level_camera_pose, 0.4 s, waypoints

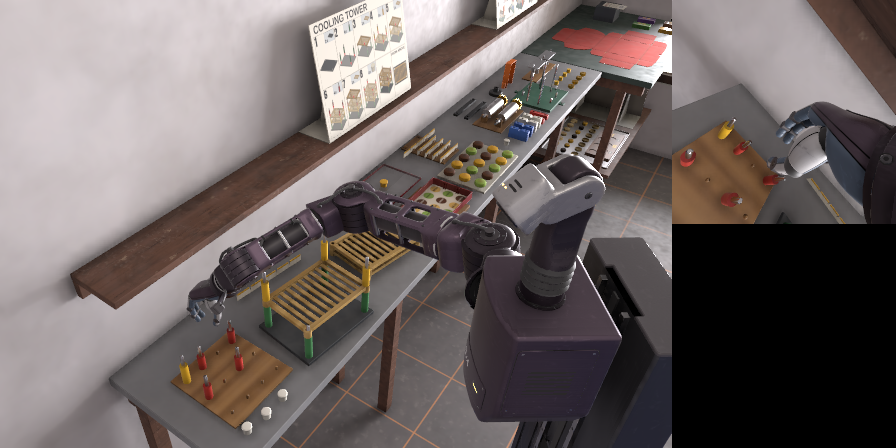R -271 937 874, 0 100 0, -90 1 44, 28, tips 12 19 105, 20 60 105, 5 59 105, -8 34 55, -18 32 50. Base. Camera 1090, 0 61 79, 100 -1 0
R432734469500600500410501544028t500500500i500500500m500500500r500500500l500500500 B500500500

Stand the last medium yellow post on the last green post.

R418744456500600500410500544028r500500499
